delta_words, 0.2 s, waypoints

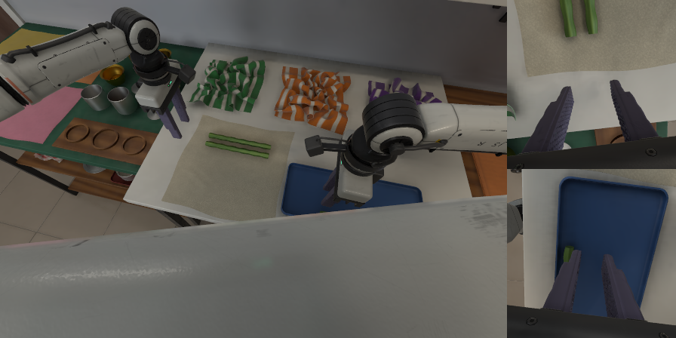R 178 478 184, 0 100 1, 26 -1 97, 28. L -208 482 395, 0 100 0, -21 0 -98, 50. Base. Head -6 62. Camera 1326, 0 88 47, 100 0 0

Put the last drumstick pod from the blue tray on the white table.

R right 35 down 2 near 25 tipaway 0 L right 0 tipaway 0 B500500500 E500500
